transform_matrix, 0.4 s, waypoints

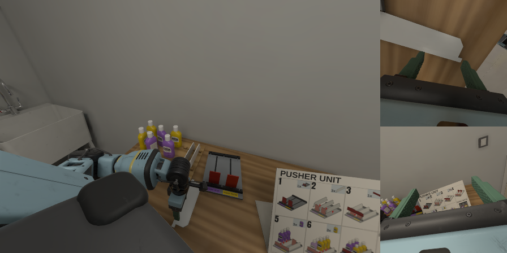R 337 -393 1331, 91 40 -8, 39 -92 -8, 110. L 329 292 864, -1 0 -100, -90 -43 0, 76. Base. Head 41 31. Camera 122 59 1432, 64 56 -52, 66 -75 0
right matrix: 0.108 0.390 0.915 0.337 -0.038 -0.918 0.395 -0.393 0.993 -0.078 -0.084 1.331; gripper: 0.110
left matrix: 0.430 -0.903 -0.006 0.329 -0.903 -0.430 0.004 0.292 -0.007 0.004 -1.000 0.864; gripper: 0.076
base: 0.000 0.000 0.000
head: 0.722 0.546

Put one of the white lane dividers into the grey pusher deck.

left matrix: -0.001 -1.000 -0.003 0.345 -1.000 0.001 0.005 0.295 -0.005 0.003 -1.000 0.871
